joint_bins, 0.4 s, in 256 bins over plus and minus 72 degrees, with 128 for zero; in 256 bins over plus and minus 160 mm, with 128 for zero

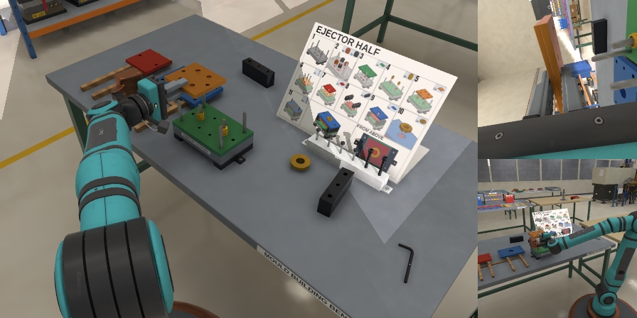R joints -77 -17 129 -101 63 25, 366 446 195, 96 27 -3, -3 0 -100, 12. Base. Camera 25 -404 793, 38 62 -69, 86 -51 1

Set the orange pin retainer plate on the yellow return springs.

133 128 140 117 127 143 0 128 128 128
